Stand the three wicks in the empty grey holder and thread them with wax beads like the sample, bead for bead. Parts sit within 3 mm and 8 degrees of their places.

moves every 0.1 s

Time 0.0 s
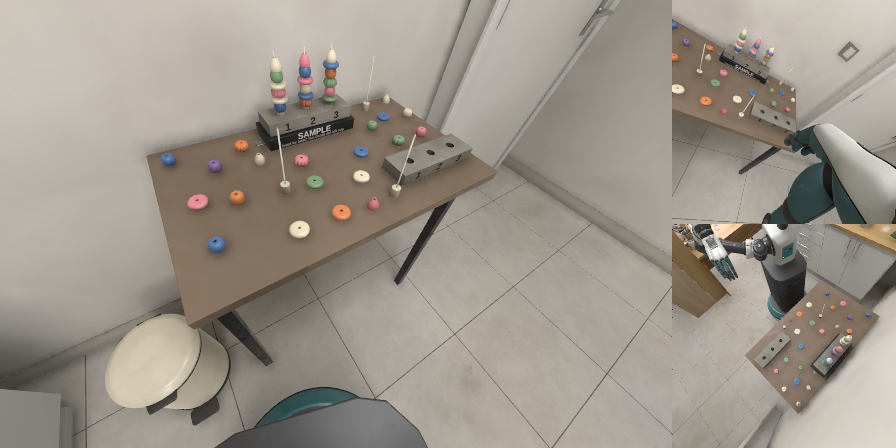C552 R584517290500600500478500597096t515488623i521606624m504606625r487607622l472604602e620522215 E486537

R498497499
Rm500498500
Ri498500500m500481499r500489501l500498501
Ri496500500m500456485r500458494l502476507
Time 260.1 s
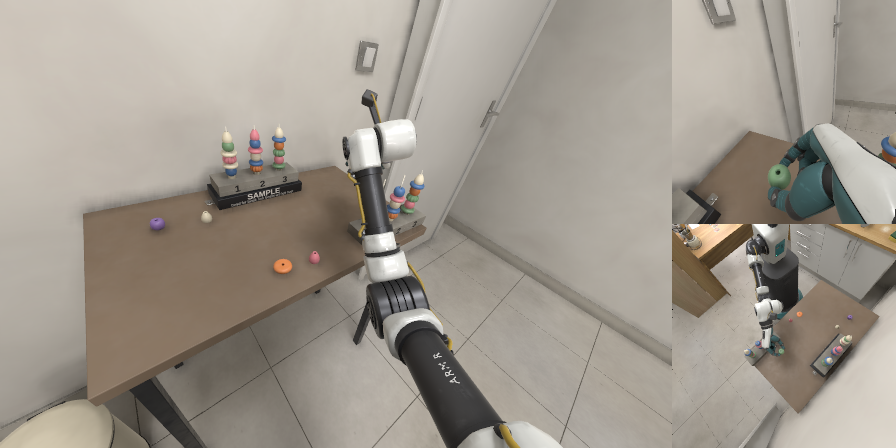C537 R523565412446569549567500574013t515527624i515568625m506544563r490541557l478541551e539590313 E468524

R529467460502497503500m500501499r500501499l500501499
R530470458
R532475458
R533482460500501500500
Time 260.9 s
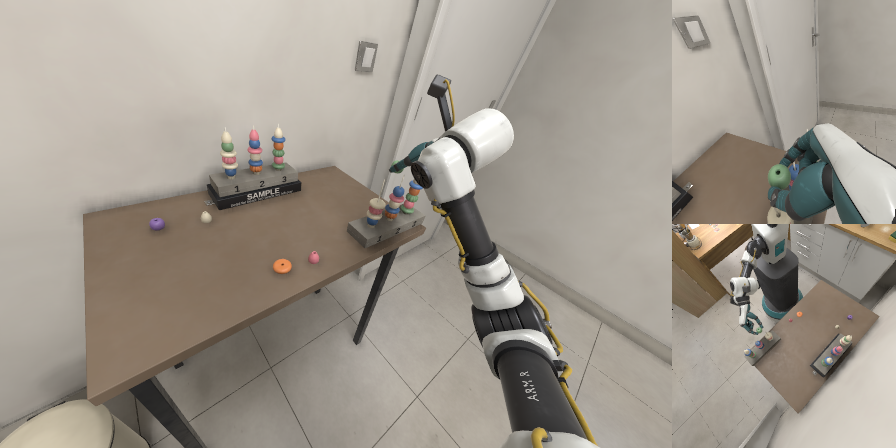C537 R545553382449570549569500572014t515527624i515568625m506545563r490542556l478542551e584584303 E468524

R505503483496502497500
R502501491
R500499496499500499500
hold
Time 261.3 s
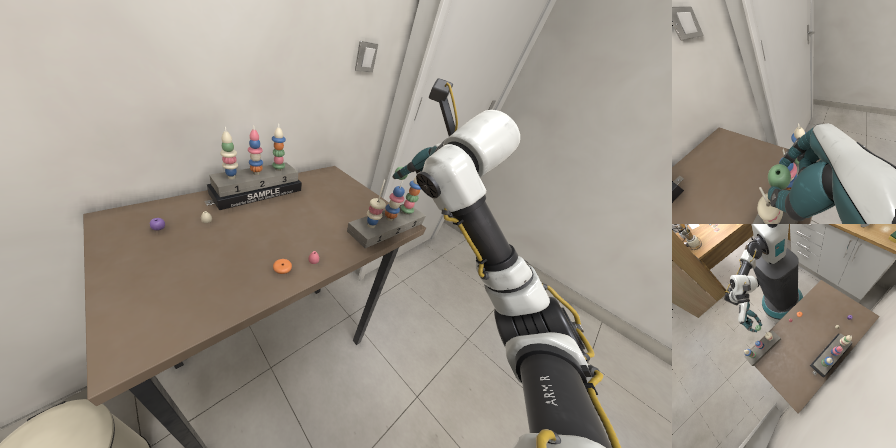C537 R546555379451573548570500572014t515527624i515568625m506545563r490542556l478542551e592580300 E468524

hold
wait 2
R499498500
hold
hold
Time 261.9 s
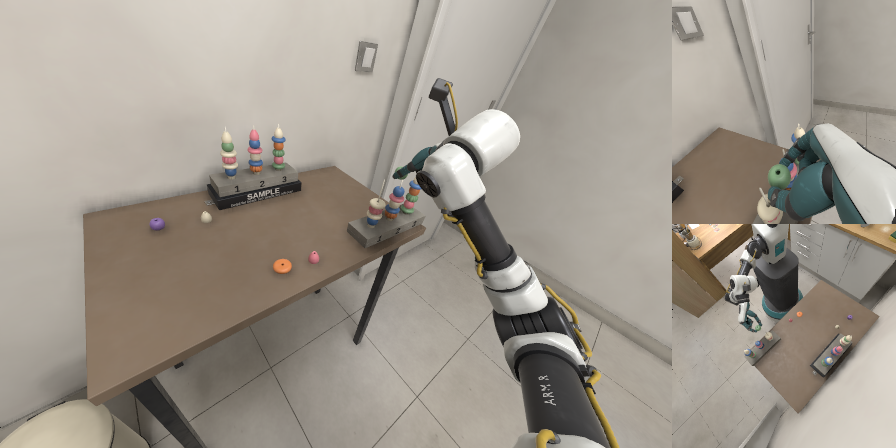C537 R546555379451573548570500572014t515527624i515568625m506545563r490542556l478542551e591581300 E468524

hold
R492498503
R484498506
R479501508
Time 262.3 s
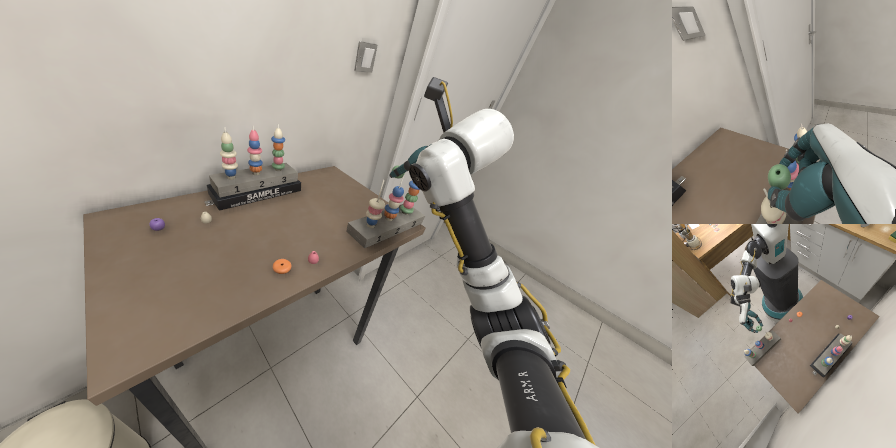C537 R544555380451573548570500572014t515527624i515568625m506545563r490542556l478542551e580587305 E468524

R481503506
R489506502
R495508500
R500511499
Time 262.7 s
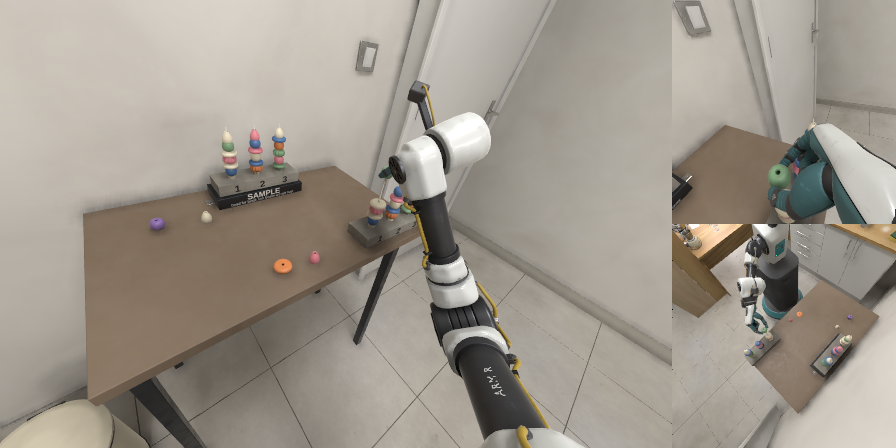C537 R539557382451573548570500572014t515527624i515568625m506545563r490542556l478542551e569592307 E468524

R500514499
R499521499
R499528499
R499529498
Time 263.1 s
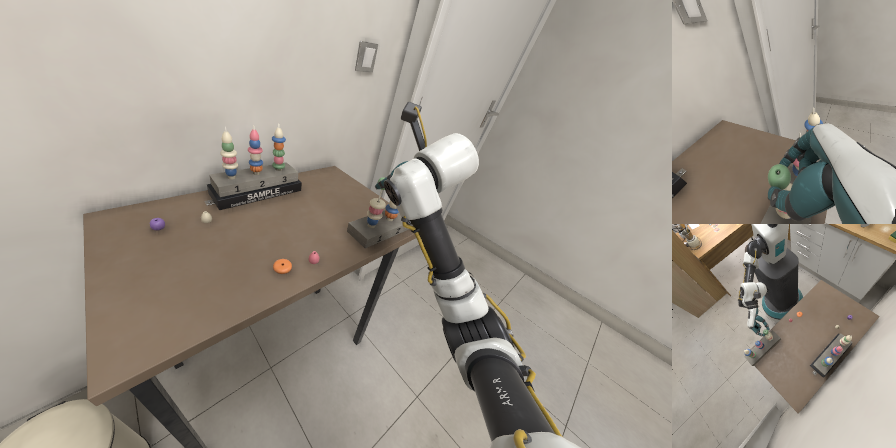C537 R539566383451573548570500571014t515527624i515568625m506545563r490542556l478542551e576595302 E468524

R500524498
R500514498
R499506499
R499500499
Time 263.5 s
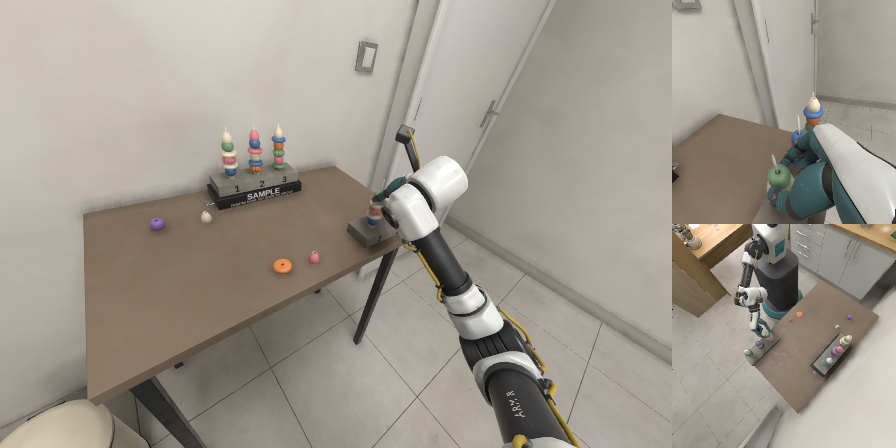C537 R539574382451573548570500572014t515527624i515568625m506545563r490542556l478542551e582596297 E468524

hold
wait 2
Rt500506499i501494499
Rt501500500i500499500
Rt500498500i500502500
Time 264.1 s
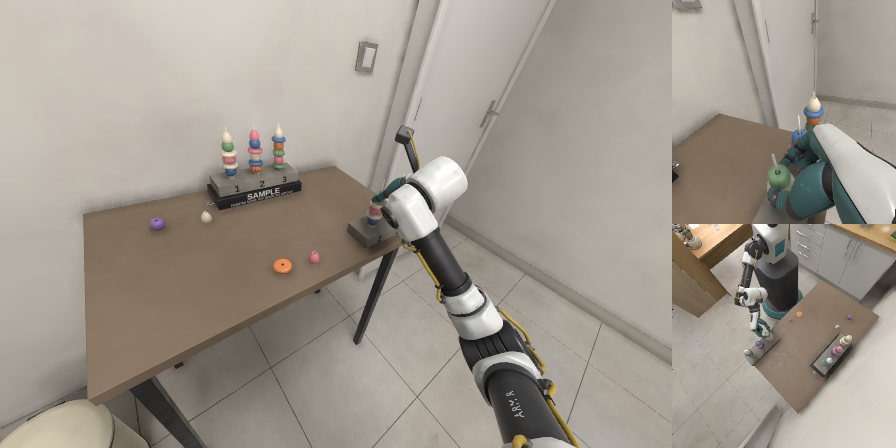C537 R539574382451573548570500572015t515527625i515568625m506545563r490542556l478542551e582596297 E468524

Rt500496500i500504500
Rt500494500i500505500m500499503r500499502l500499501
Rm500499506r500497503l501497503
Rt500497500i500501500r500499506l500499504
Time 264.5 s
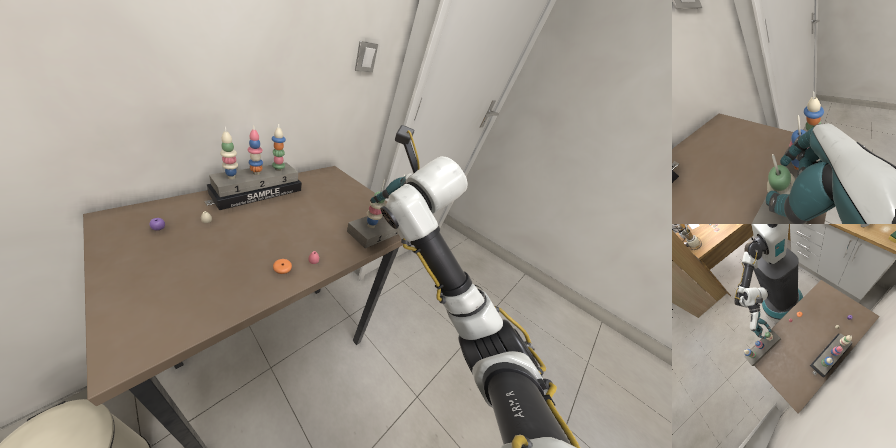C537 R539574382451573548570500572023t515521625i515573626m506544565r490541558l478541552e582596297 E468524

Rm500500506l500499503
R499494499t500498500i500501500m500500506r500500503l501499506
R499485499r500500502
R497475499t500500499m500500503r500500502
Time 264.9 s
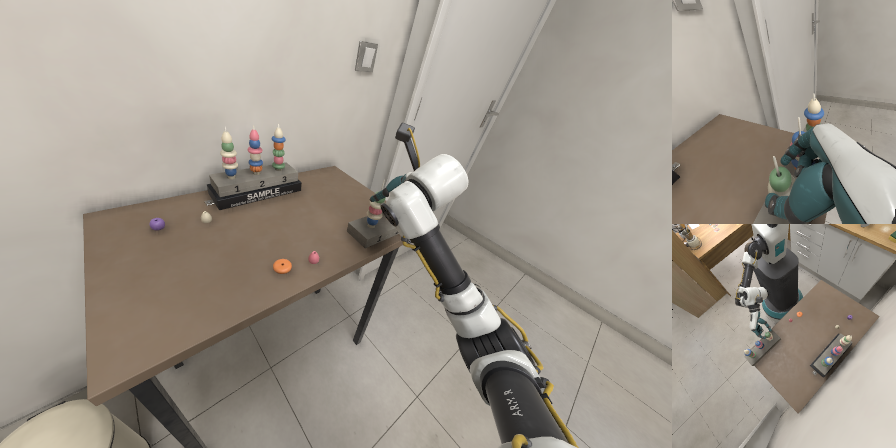C537 R539572382451573548570500572025t515519625i515574626m506544573r490540563l479539558e581596299 E468524

R493468499500498500500t500501500r500500502
R487467499501497500500i500499500r500500502
R481468499501495501500r500500502
R473474499501494501500
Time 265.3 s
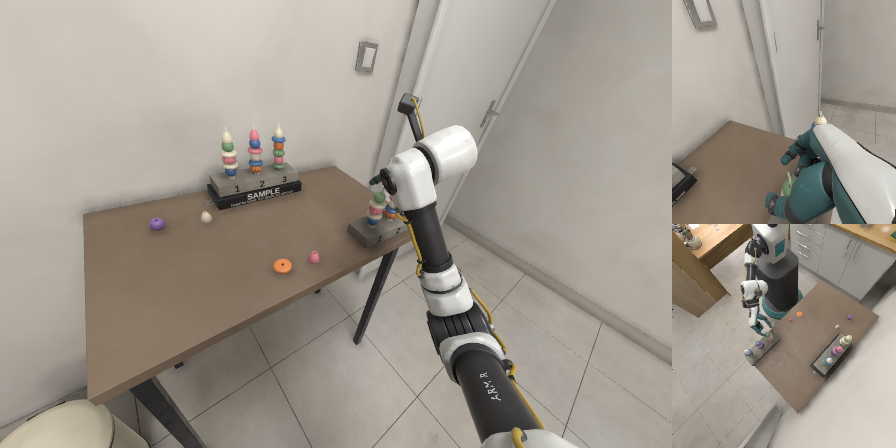C537 R535560383449572546567500574024t515520625i515574626m506544574r490540565l479539559e566595307 E468524

R464481499501492501500
R455492499500491500500
R449502500500490499500
R447512500500490499500
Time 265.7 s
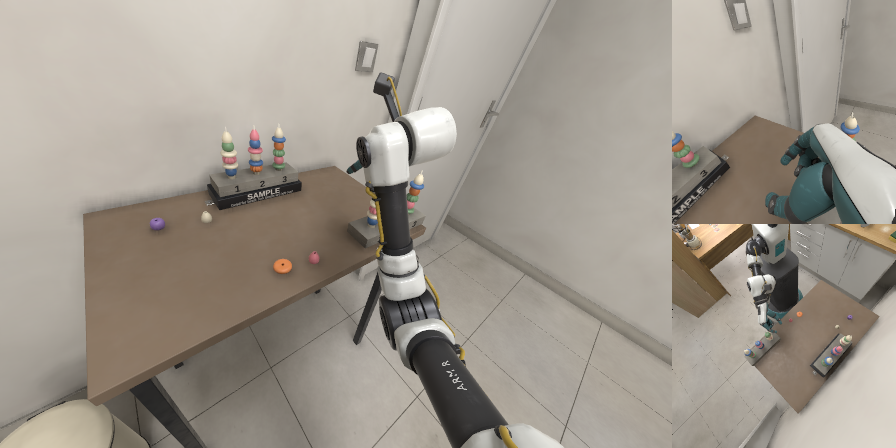C537 R518556383443572540557500582024t515520625i515574626m506544574r490540566l479539559e543595311 E468524

R446518500499491498500
R447522499499492498500
R447523499499492497500
R448525498499492497500
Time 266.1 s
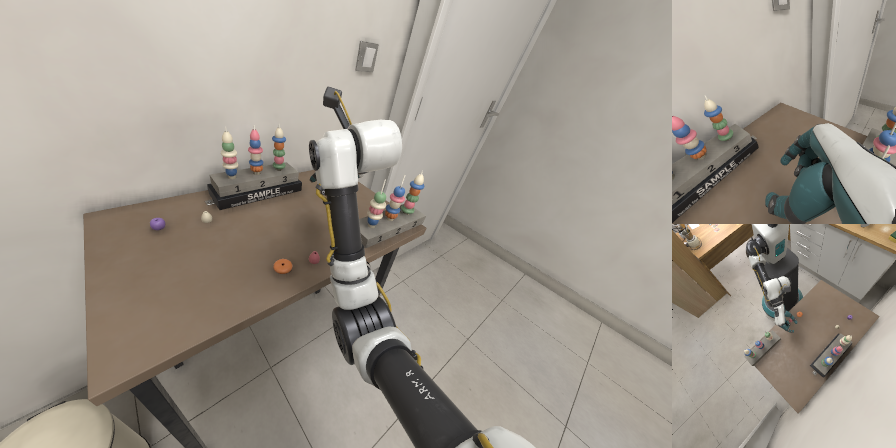C537 R498565383441575532547500588024t515520625i515574626m506544574r490540566l479539559e523599306 E468524

R448525498499493497500
R448524498499493497500
R447522497499493497500
R447521497499492497500
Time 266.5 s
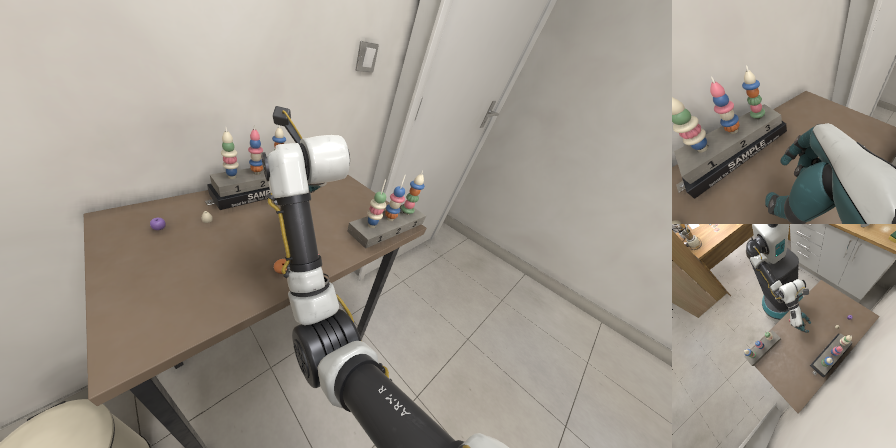C537 R477575383442578524538500592024t515520625i515574626m506544574r490540566l479539559e508601298 E468524

R446520496499492497500
R445519495499492497500
R445518494499492497500
R448517494499493497500
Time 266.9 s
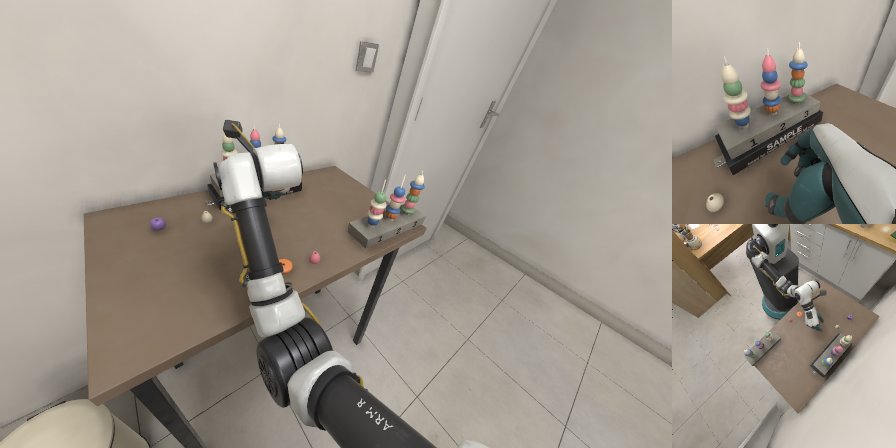C537 R455584381443581516527500596024t515520625i515574626m506544574r490540566l479539559e496598292 E468524

R454515494500493497500
R462512495500494498500
R472509496500496499500
R481505497500498499500
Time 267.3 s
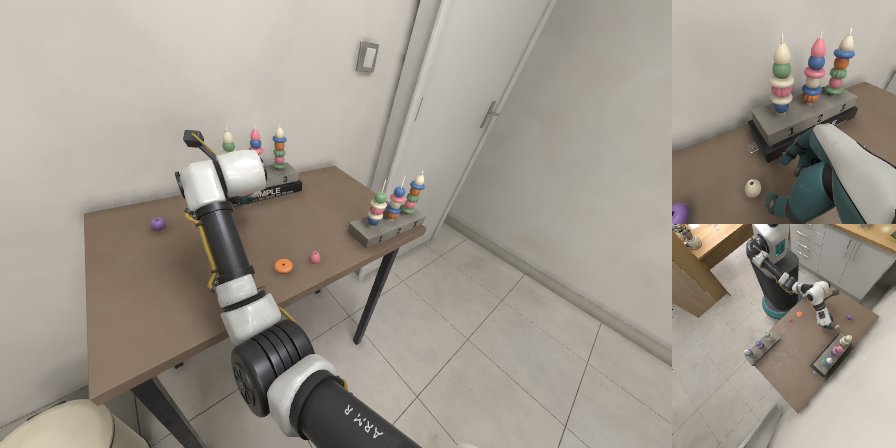C537 R440590380445583511520500598024t515520625i515574626m506544574r490540566l479539559e490594289 E468524

R490503497
R495500498500499500500
hold
R500498499
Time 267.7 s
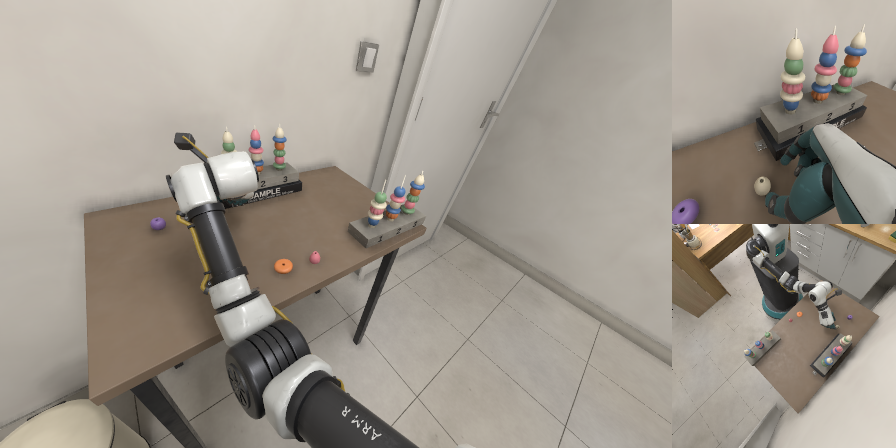C537 R437591380445583510518500598024t515520625i515574626m506544574r490540566l479539559e489594288 E468524

hold
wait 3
R500499498
hold
hold
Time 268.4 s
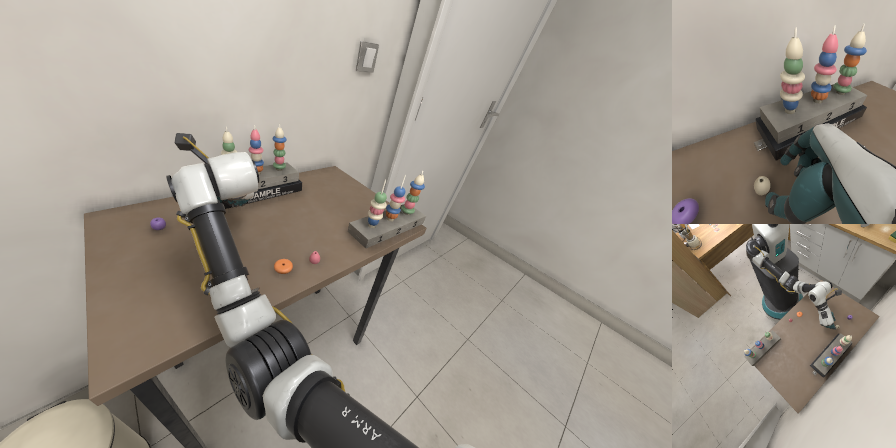C537 R437591379445583510518500598024t515520625i515574626m506544574r490540566l479539559e489594288 E468524

hold
R494505500
R487512502
R484519502
R485519502
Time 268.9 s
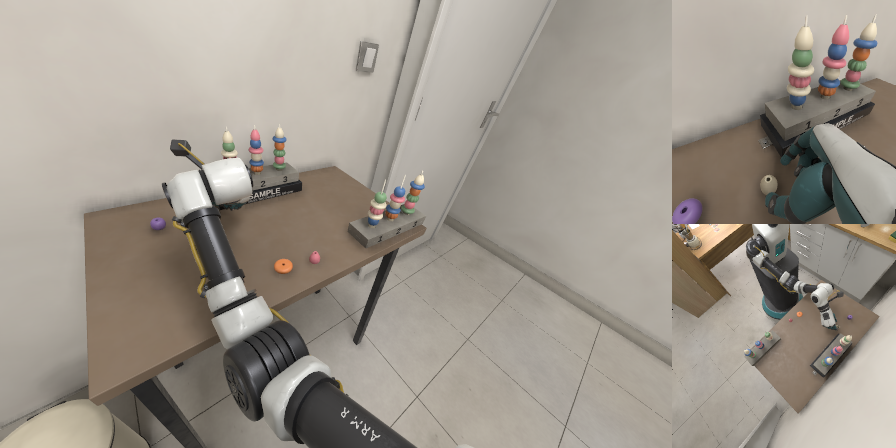C537 R433596380445583510518500598024t515520625i515574626m506544574r490540566l479539559e488594287 E468524

R489518501
R493513500t500501500i500498500
R497508499t500506499i501494499m500500499r500500499
Rt500501500i500499500m500500501r500500501
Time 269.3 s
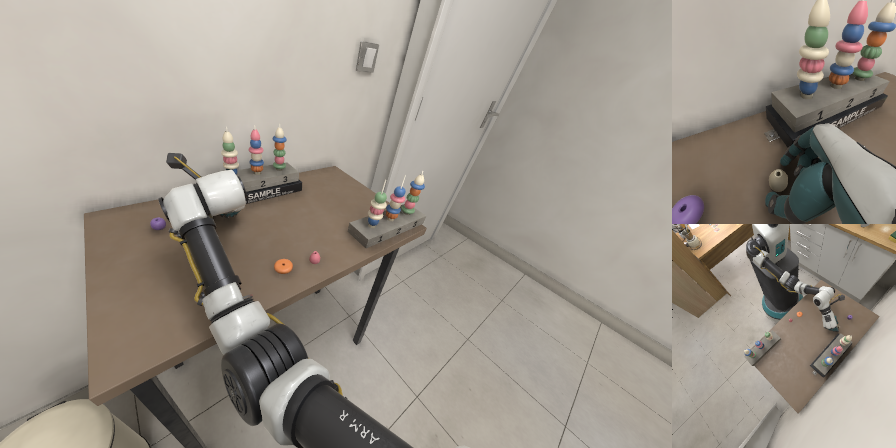C537 R430602381445583510518500598021t515522625i515572625m506544574r490540566l479539559e488595286 E468524

Rt500505499i500495499m500499500r500500499
R500498499t499499500i499500500m500500501r500500501
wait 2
Rt500504500i500496500
hold
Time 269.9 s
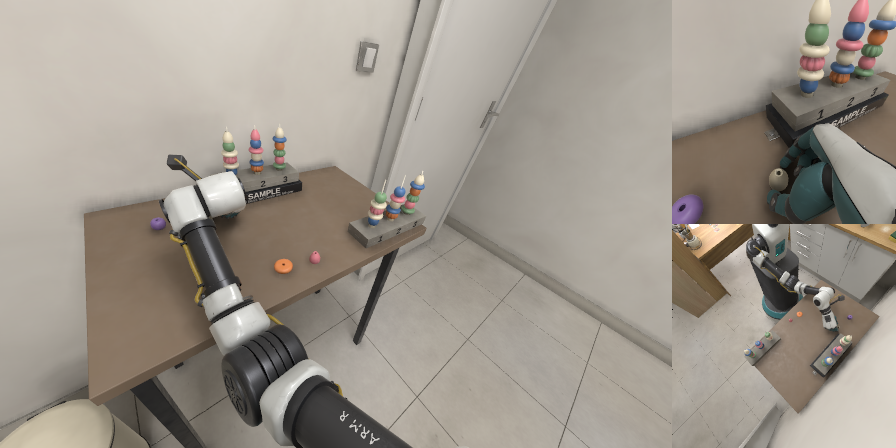C537 R430603381445583510518500598016t515525624i515569625m506544574r490540566l479539559e488595286 E468524

Ri500495500
Rt500504500i500496500
Ri500496500
Rt500499500i500499500
Rt500504499i501495499m500500499r500500499
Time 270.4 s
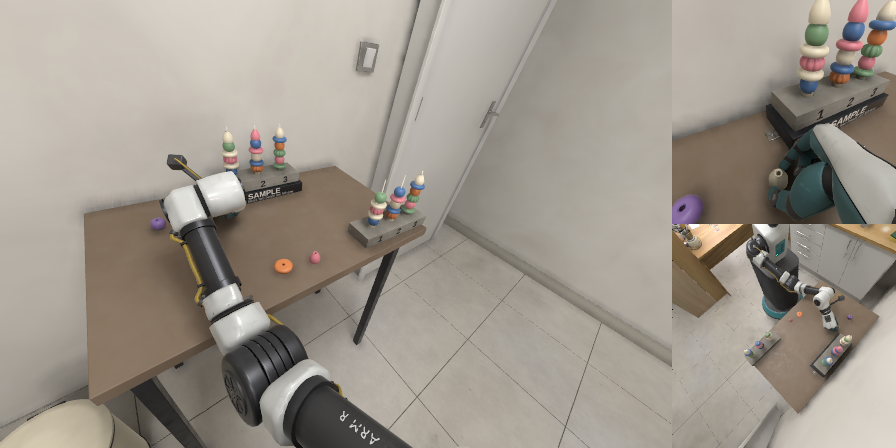C537 R430603381445583510518500598013t515527624i515565626m506544574r490540566l479539559e488595286 E468524

Rt501508498i502491498m500500497r500500497l500501498
Rt501511497i502489497l501500497
Rt501511497m500500497r500500497l501500497
R503495499t501512497i501489497m500500497r500500497l501500497
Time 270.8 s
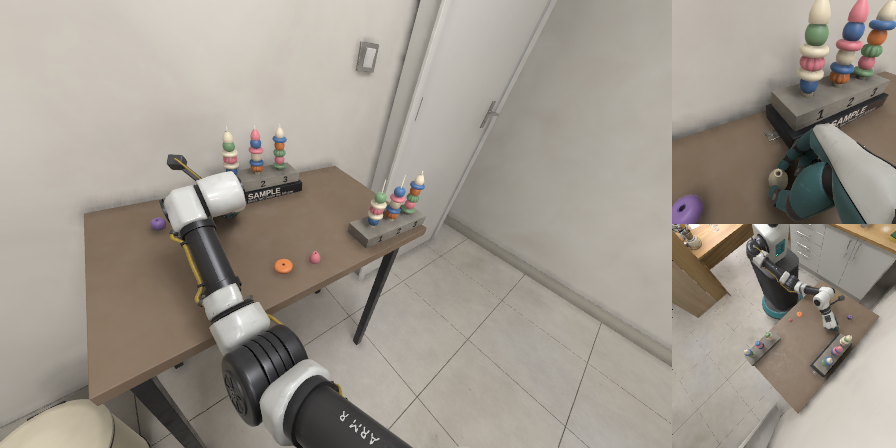C537 R430603381445583510518500598010t515529624i516564625m507544571r490540563l480539556e488595286 E468524

R509489499m500500497r500500497
R520483501501500501500m500500497r500500497l500500498
R532480502m500500497r500500497l500500498
R542478504500500502500
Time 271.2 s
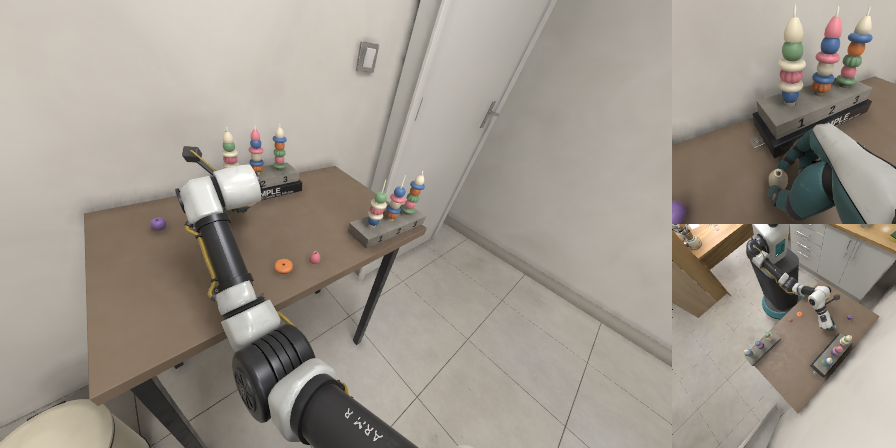C537 R437598382444582511519500598010t515529624i516563625m507544567r490540560l479539554e491597288 E468524

R548476504500500502500m500500497r500501497l500501498
R551475504
R552474503501500501500m500500497
R551474502500500502500
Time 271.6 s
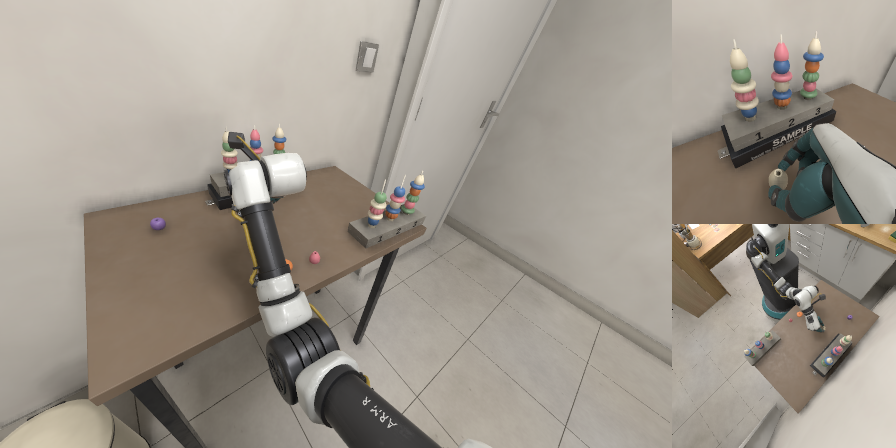C537 R457589384442581511519500598010t515529624i516563625m507544564r490541557l479540552e500600294 E468524

R551474501500501502500m500501498r499501499l500501499
R551473501
R551472500500501501500
R550471499500501501500r500502499l500501500
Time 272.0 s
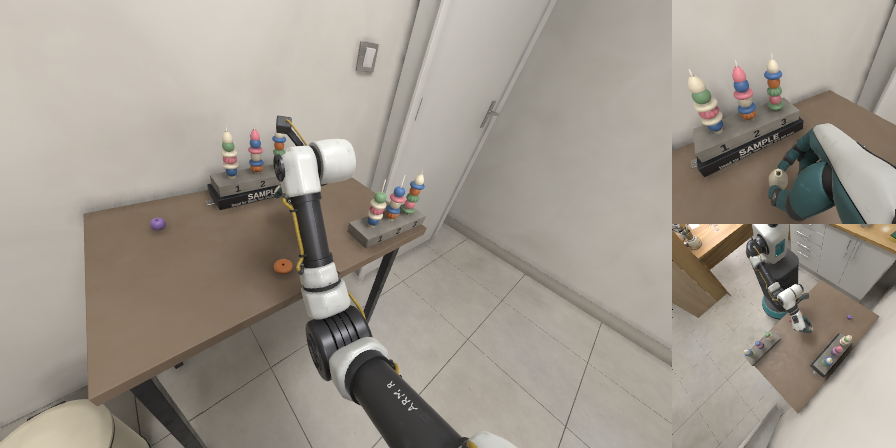C537 R479577384440579512520500598010t515529624i516563625m507545562r490542556l478541551e515601302 E468524

R550470498500501501500
R549470497500502501500
R549471496500503501500
R549472495500503500500
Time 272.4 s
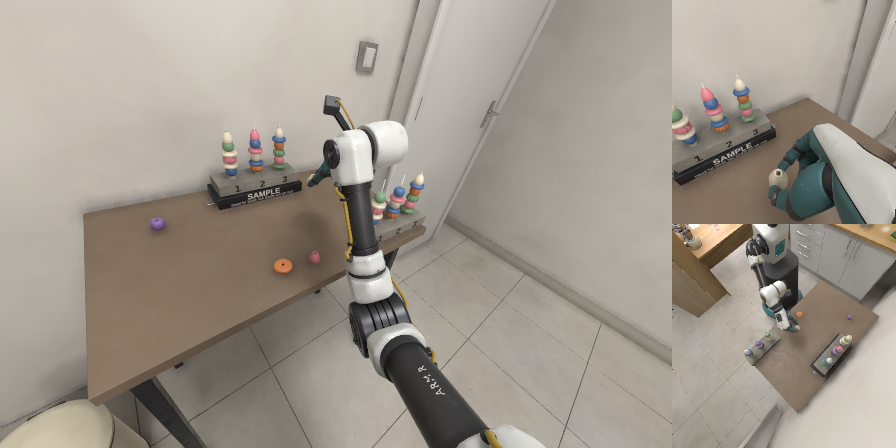C537 R499567383440578514523500597010t515529624i516563625m507545562r490543556l478542551e532597309 E468524

R550472495500503500500
R550472495500504500500
R551473495500505499500
R552477495500506499500
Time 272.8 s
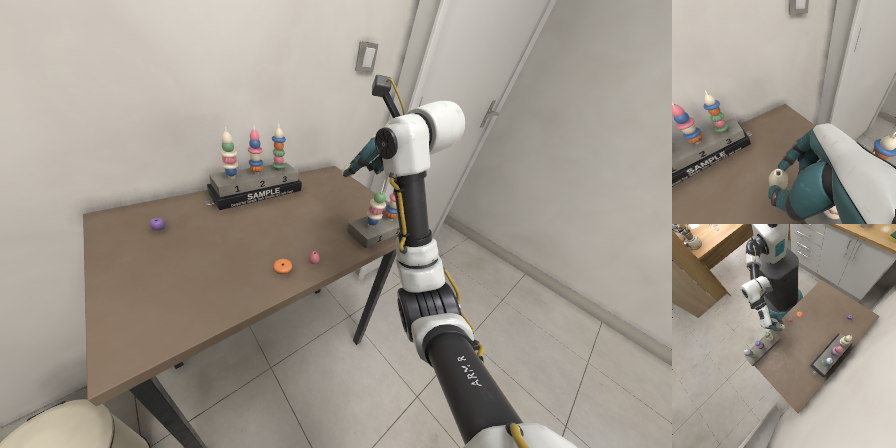C537 R516558382441579517528500596010t515529624i516563625m507545562r490543556l478542551e554590312 E468524

R553480495500507498500
R551487496499507498500
R547493498499507497500
R538499499499506497500
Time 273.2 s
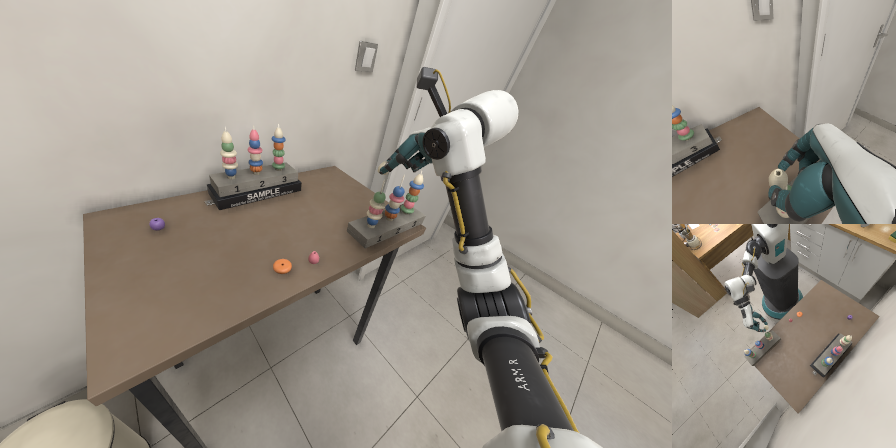C537 R539553381446581522538500592010t515529624i516563625m507545562r490543556l478542551e577582308 E468524

R527502500499504497500
R516503500499503497500
R508502500
R503501499
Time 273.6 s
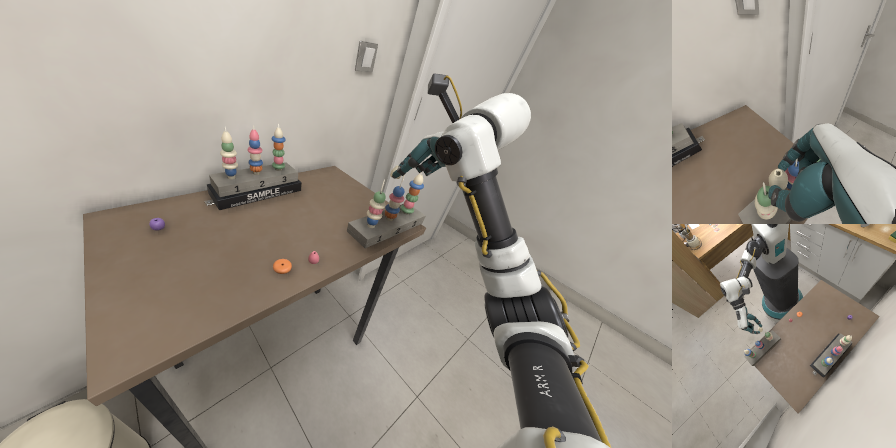C537 R545555381449583523541500591010t515529624i516563625m507545562r490543556l478542551e587578304 E468524

hold
R500498498
hold
hold
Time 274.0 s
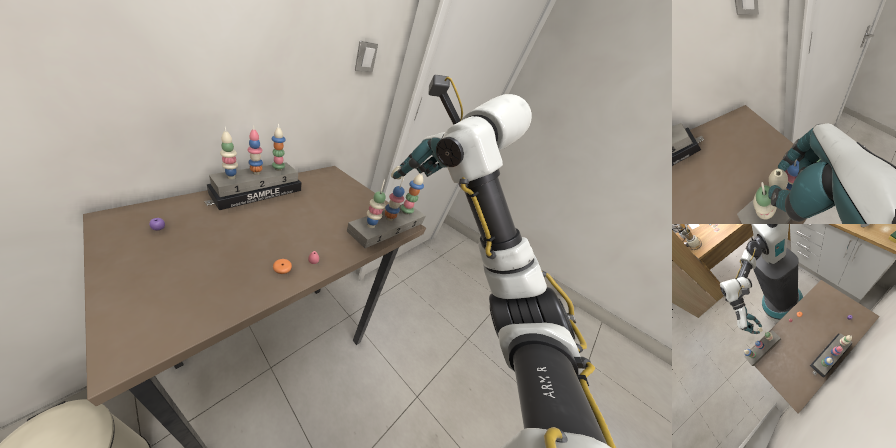C537 R545555381449583523541500591010t515529624i516563625m507545562r490543556l478542551e589578303 E468524

R492498501
R485499503
R483503503
R487506502
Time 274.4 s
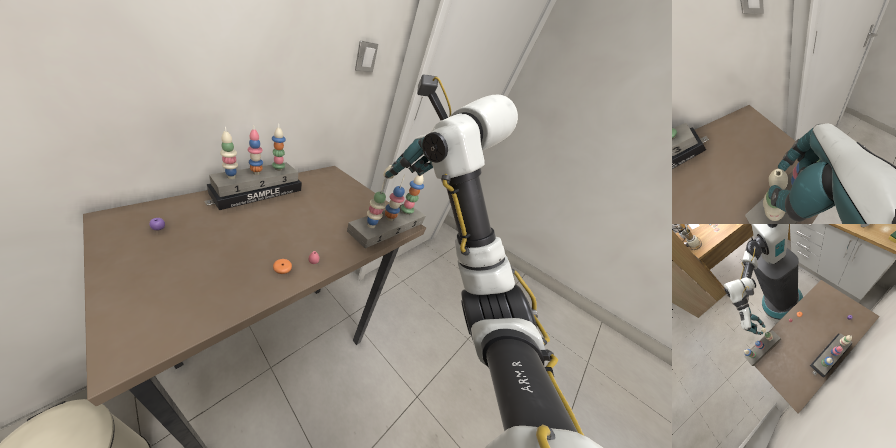C537 R541556382449583523541500591010t515529624i516563625m507545562r490543556l478542551e579582307 E468524

R494507500
R498508499
R500512498
R500515498
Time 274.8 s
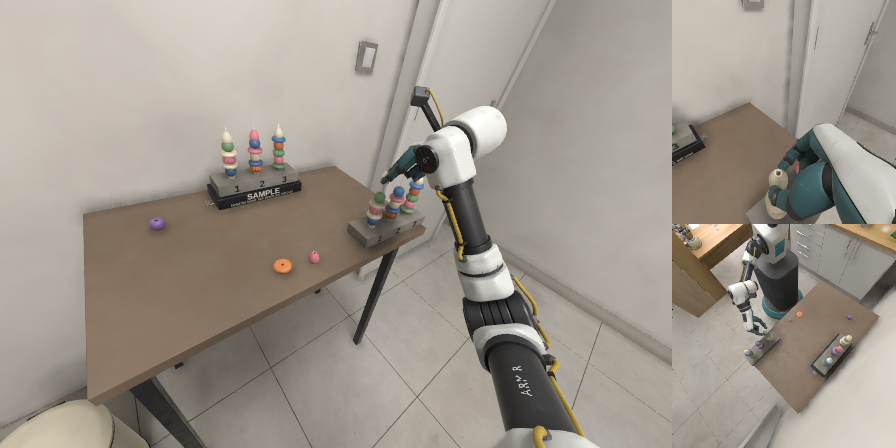C537 R540560383449583523541500591010t515529624i516563625m507545562r490543556l478542551e581584306 E468524

R499518498
R499516499
R499511499
R500505499
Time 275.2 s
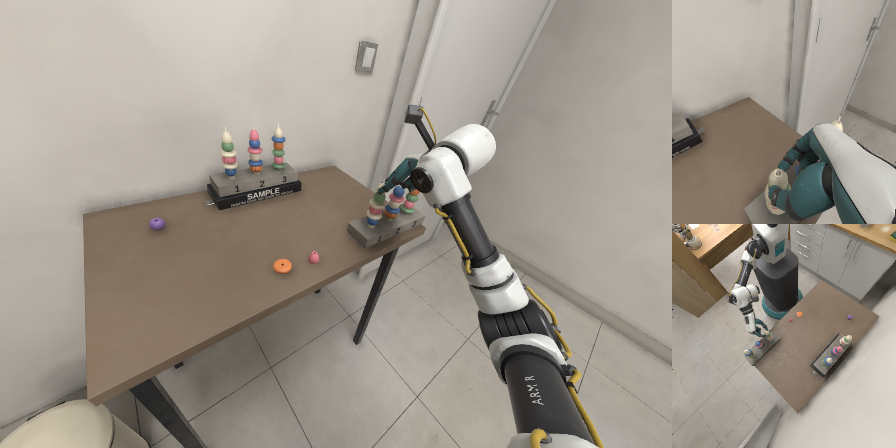C537 R540567383449583523541500591010t515529624i516563625m507545562r490543556l478542551e587585301 E468524

hold
hold
hold
Rt501506499i500495499
Rt499500500i500499500
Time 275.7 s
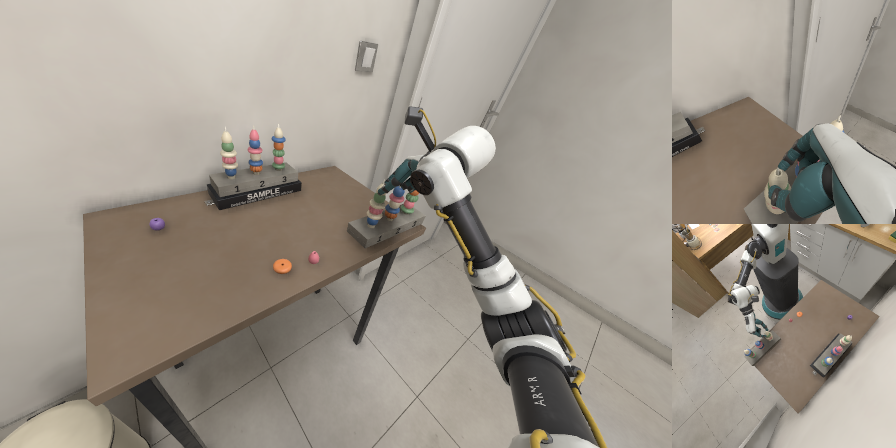C537 R540568383449583523541500591011t515529624i515564625m507545562r490543556l478542551e588584300 E468524

Rt500498500i500502500
Rt500496500i500504500
Rt500496500i500504500
Rt500498500i500504500m500500502r500499501l500499501
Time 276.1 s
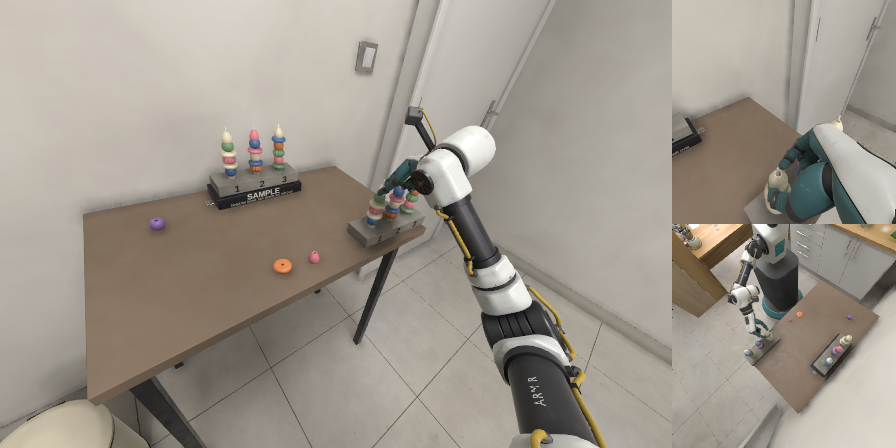C537 R540568383449583523541500591016t515525624i515568626m507545562r490543556l478542551e588584300 E468524

Rt500499500m500499506r500499502l500500503
Rm500498507r500498506l500499504
Rt500499500m500499507r500499504l501497504
Rm500500506r500499507l501498505
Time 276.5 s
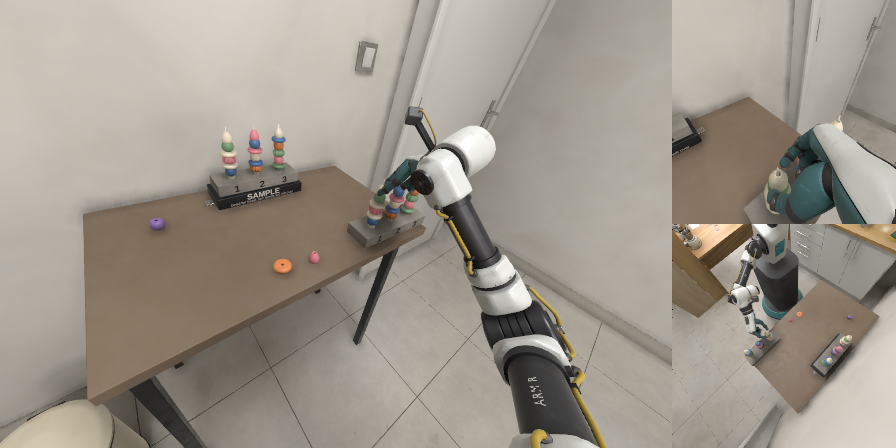C537 R540568383449583523541500591017t515524624i515570626m507543570r490541561l478540555e588584300 E468524

R499494498t500497500i500502500m500500502
R499485498m499500502
R497478498m499500502r500500502l500500502
R495474497500499501500
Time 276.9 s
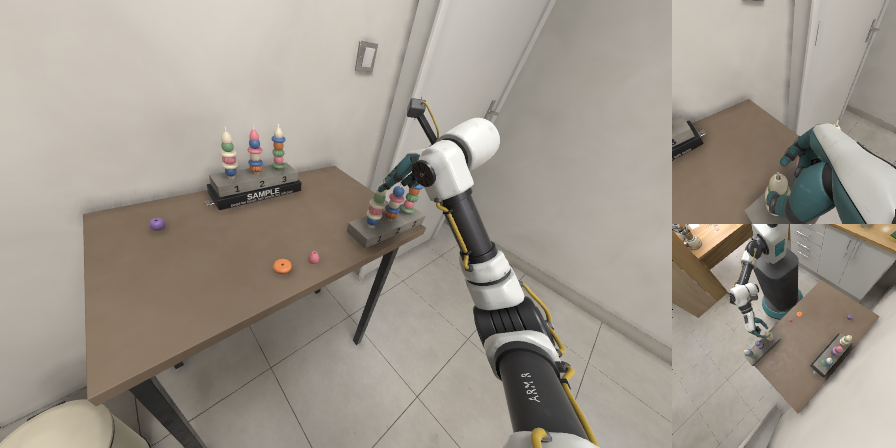C537 R539563383449583523541500591021t515521624i515572626m506543573r490541565l479539559e584585303 E468524

R490478495501498502500t500498500i499502500
R487484492501497502500
R482492486501497502500i500501500
R478497479500496501500
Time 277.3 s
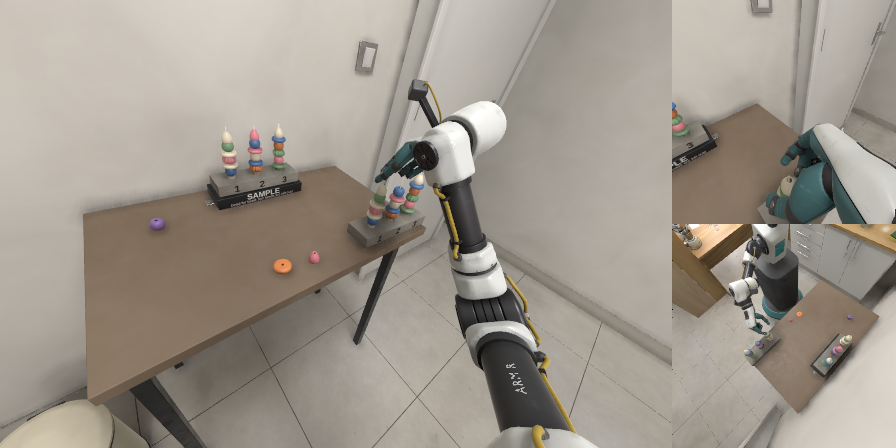C537 R536557381447582522539500592023t515520624i515573626m506543574r490541566l478539560e577585307 E468524

R474505473500496499500
R472515470499495497500
R472527469499495497500
R473535470499494497500
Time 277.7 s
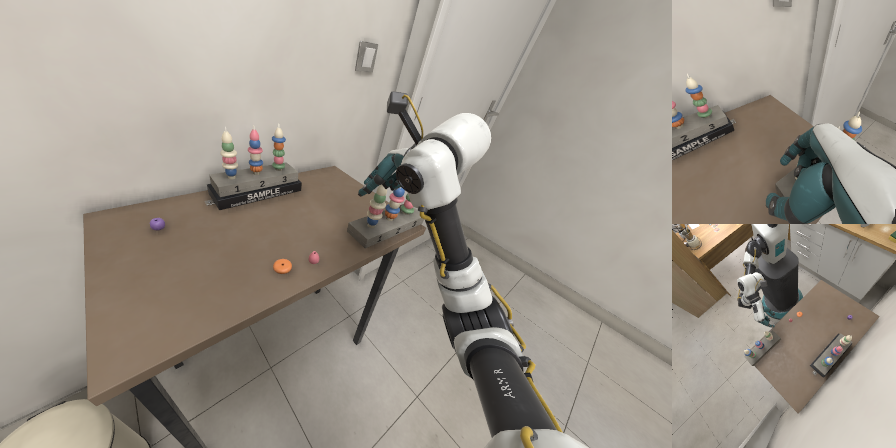C537 R526562371447582519533500594024t515520624i515573626m506543574r490541566l478539560e574591305 E468524

R474540471499494497500
R475542472499494497500
R477541474499494497500
R480537476499494498500
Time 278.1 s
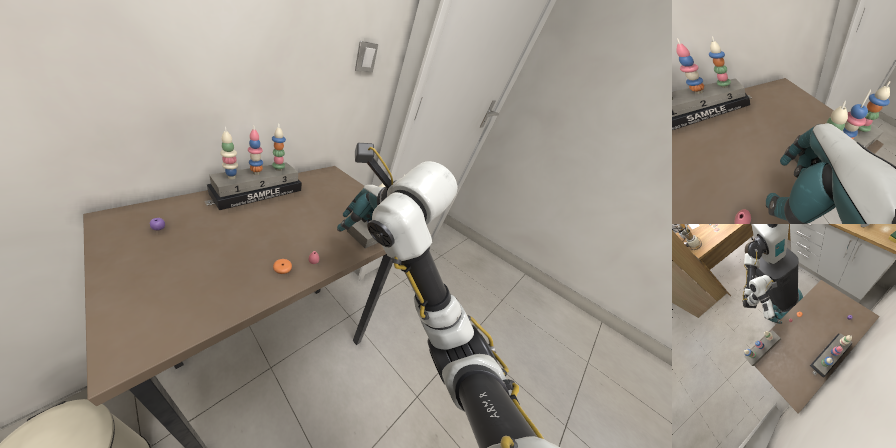C537 R515580359449585514525500597024t515520624i515573626m506543574r490541566l478539560e570605298 E468524

R484530480499495499500
R488522485500496499500
R492513490500497499500
R495506494500498500500
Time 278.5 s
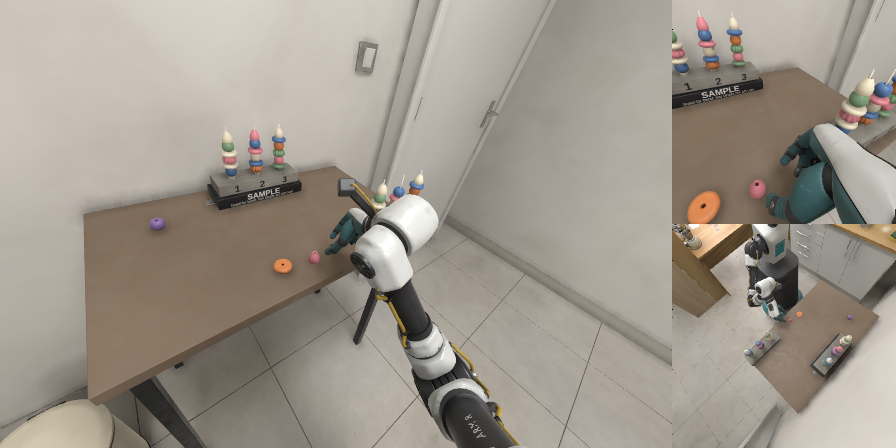C537 R510590353450586511520500598024t515520624i515573626m506543574r490541566l478539560e564615291 E468524

R498502496
hold
hold
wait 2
R499498499
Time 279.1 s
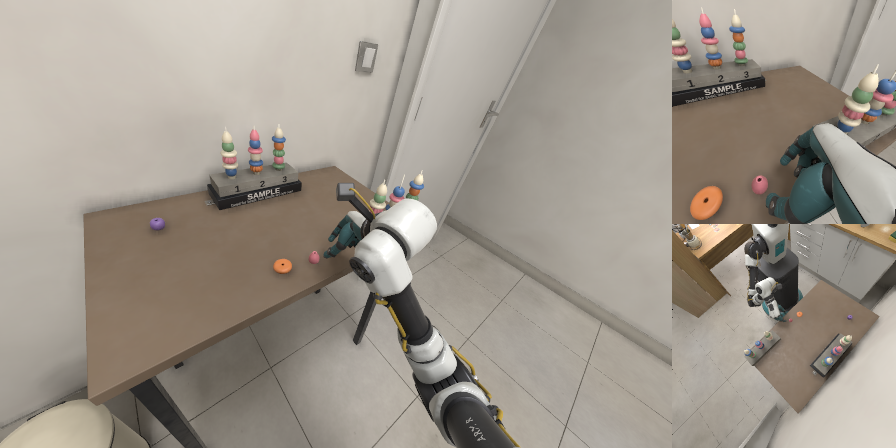C537 R510591352449586510519500598024t515520624i515573626m506543574r490541566l478539560e565615290 E468524

R495502500
R489508501
R484515502
R483520502
